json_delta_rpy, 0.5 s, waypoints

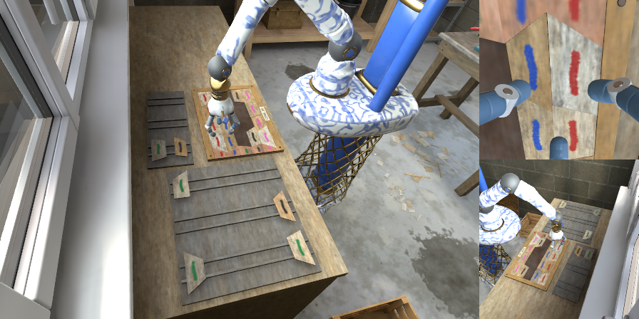R 507 67 54, -6 3 -100, 85 -53 -7, 60, tips 0 -36 146, 31 18 146, -37 21 147. Base. Camera 703 814 781, -23 -61 -76, -96 25 10

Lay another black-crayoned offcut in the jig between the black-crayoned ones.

{"arm": {"position": {"x": 138.4, "y": 4.6, "z": -12.6}, "rotation": {"roll": -1.5, "pitch": -2.9, "yaw": -1.8}, "thumb": {"thumb_x": 0.0, "thumb_y": 0.1, "thumb_z": 0.0}, "index": {"index_x": 0.4, "index_y": -0.5, "index_z": -0.1}, "middle": {"middle_x": -0.4, "middle_y": 0.1, "middle_z": 0.0}}, "base": {"forward": 0.0, "left": 0.2, "turn_left": 0.0}}
